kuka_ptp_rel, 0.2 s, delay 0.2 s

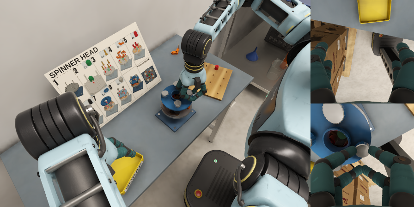R joints 105 23 -98 114 106 -79 -137, 343 -3 163, -7 5 -100, -69 -72 1, 16, tips 19 -16 129, 19 17 131, -19 4 126, -19 -5 126. L joints 14 112 8 113 -61 102 -65, 351 389 316, 0 0 -100, 0 -100 0, 112, tips 19 66 131, 19 -66 131, -19 -66 131, -19 66 131. Torso joints 664. Base. Camera 184 406 739, 36 -44 -82, -82 -57 -5

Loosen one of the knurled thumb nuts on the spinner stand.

R: PTP_REL {A1 0.01, A2 0.07, A3 0.00, A4 0.10, A5 0.00, A6 0.00, A7 0.03}
R: GRIP(1.7)
R: SET_thumb({thumb_x -0.8, thumb_y -1.0, thumb_z 1.0})
R: SET_middle({middle_x 0.0, middle_y 0.0, middle_z 1.0})
